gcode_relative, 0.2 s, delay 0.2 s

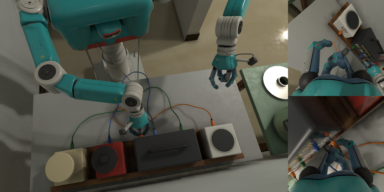R 617 29 61, 50 0 -86, -86 6 -50, 0, tips 0 17 96, 11 0 123, 0 -16 70, -12 0 126. L 538 377 188, 66 -6 -75, 75 -5 66, 0, tips 0 -17 96, 21 0 123, 0 16 70, -21 0 123. Base. Camera 724 10 840, -32 9 -94, 26 97 1

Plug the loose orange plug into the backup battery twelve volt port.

T1 G91 G1 X0.4 Y-0.1 Z-0.3
T1 M100 (index) -1.0 0.0 -0.6
T2 G91 G1 X0.0 Y0.0 Z0.0 A0.0 B0.0 C0.0 S0.4
